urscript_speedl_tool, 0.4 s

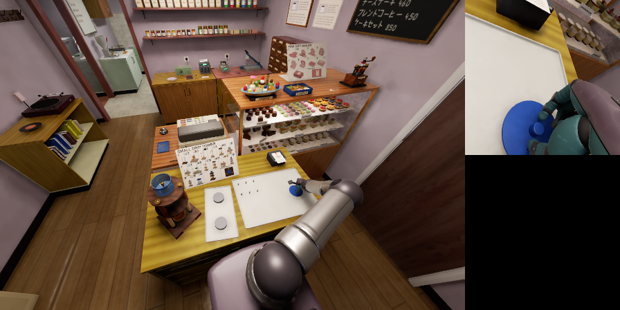R 457 946 621, 0 100 0, 27 0 96, 17, tips 15 24 124, 15 69 126, 7 43 74, -10 41 66, -22 39 60. Base. Camera 979, 0 70 72, 100 0 0

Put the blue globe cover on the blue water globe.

speedl(in_tool([0.000, 0.000, 0.000, 0.00, 0.00, 0.00]), a=5)
rq_move(235)
set_thumb([0.000, 0.016, 0.000])
set_index([0.000, -0.023, -0.002])
set_middle([0.000, 0.000, 0.000])
set_ring([0.000, 0.000, 0.000])
set_little([0.000, 0.000, 0.000])
set_base([0.000, 0.000, 0.000])
